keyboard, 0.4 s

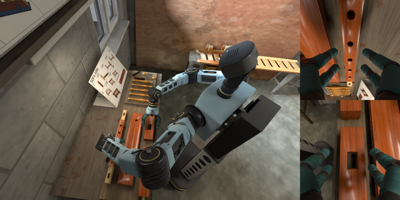R 50 867 448, -6 82 -57, -99 0 10, 75, tips 19 -46 131, 19 46 131, -19 45 131, -19 -46 131. L -163 851 309, 3 94 34, -99 0 10, 45, tips 19 31 131, 19 -31 131, -19 -31 131, -19 31 131. Base. Camera 1742, 4 80 60, 100 -5 0

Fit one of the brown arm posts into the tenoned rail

R> w12 x1 L> f1
